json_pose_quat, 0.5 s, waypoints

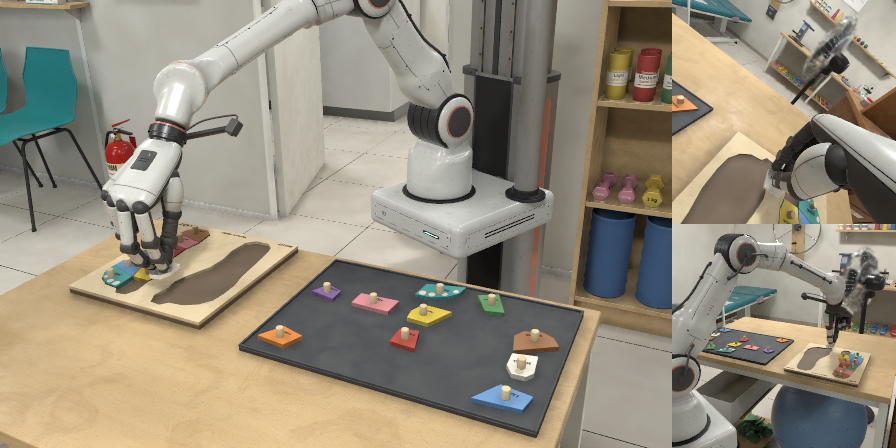R 774 63 80, 0 0 -100, 90 43 0, 1, tips 21 56 178, 34 77 179, 9 78 179, -14 58 88, -31 56 80. Camera 1140 1083 588, -53 -74 -40, -80 60 -4
{"arm": {"position": [0.774, 0.063, 0.080], "rotation": [0.000, -0.535, -0.845, -0.001], "gripper": 0.001, "thumb": [0.021, 0.056, 0.178], "index": [0.034, 0.077, 0.179], "middle": [0.009, 0.078, 0.179], "ring": [-0.014, 0.058, 0.088], "little": [-0.031, 0.056, 0.080]}}

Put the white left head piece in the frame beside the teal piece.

{"arm": {"position": [0.820, 0.011, 0.058], "rotation": [0.000, -0.534, -0.845, -0.002], "gripper": 0.000, "thumb": [0.022, 0.061, 0.176], "index": [0.033, 0.074, 0.178], "middle": [0.009, 0.075, 0.177], "ring": [-0.015, 0.058, 0.088], "little": [-0.030, 0.056, 0.079]}}
